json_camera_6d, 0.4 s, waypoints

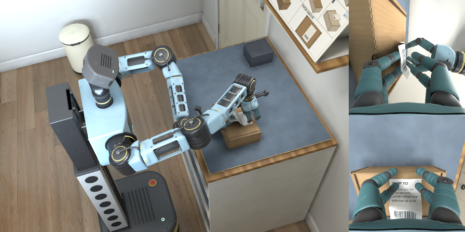R 334 -5 1646, 26 56 79, 25 75 -61, 36, tips 18 -26 131, 19 26 131, -19 26 131, -19 -26 131. L 234 3 1623, 91 -17 39, 17 -69 -70, 19, tips 18 16 130, 19 -20 130, -19 -16 131, -19 16 130. Base. Camera 1422, -10 -61 -78
{"right": {"position": [0.334, -0.005, 1.646], "rotation": [0.933, -0.354, -0.055, 0.249, 0.750, -0.613], "gripper": 0.036, "thumb": [0.018, -0.026, 0.131], "index": [0.019, 0.026, 0.131], "middle": [-0.019, 0.026, 0.131], "ring": [-0.019, -0.026, 0.131]}, "left": {"position": [0.234, 0.003, 1.623], "rotation": [-0.388, -0.705, 0.594, 0.172, -0.688, -0.705], "gripper": 0.019, "thumb": [0.018, 0.016, 0.130], "index": [0.019, -0.020, 0.130], "middle": [-0.019, -0.016, 0.131], "ring": [-0.019, 0.016, 0.130]}, "base": [0.000, 0.000, 0.000]}

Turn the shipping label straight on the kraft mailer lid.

{"right": {"position": [0.335, -0.003, 1.650], "rotation": [0.933, -0.356, -0.057, 0.249, 0.749, -0.614], "gripper": 0.035, "thumb": [0.018, -0.026, 0.131], "index": [0.019, 0.026, 0.131], "middle": [-0.019, 0.027, 0.133], "ring": [-0.019, -0.028, 0.132]}, "left": {"position": [0.208, 0.014, 1.625], "rotation": [-0.388, -0.705, 0.594, 0.173, -0.689, -0.704], "gripper": 0.020, "thumb": [0.018, 0.016, 0.131], "index": [0.019, -0.019, 0.132], "middle": [-0.019, -0.016, 0.131], "ring": [-0.019, 0.016, 0.131]}, "base": [0.000, 0.000, 0.000]}
